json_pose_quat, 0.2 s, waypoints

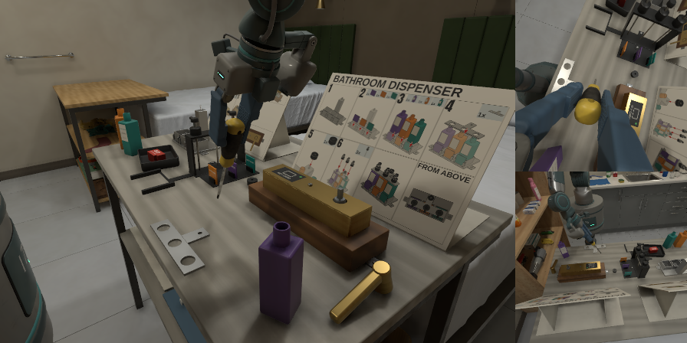R 516 -20 197, 3 44 -90, 100 -6 0, 31. Camera 195 -447 357, 60 69 -40, 75 -66 -2
{"arm": {"position": [0.516, -0.020, 0.197], "rotation": [0.156, -0.709, -0.667, -0.165], "gripper": 0.031}}

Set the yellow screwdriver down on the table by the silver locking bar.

{"arm": {"position": [0.495, -0.015, 0.163], "rotation": [0.170, -0.724, -0.642, -0.187], "gripper": 0.021}}
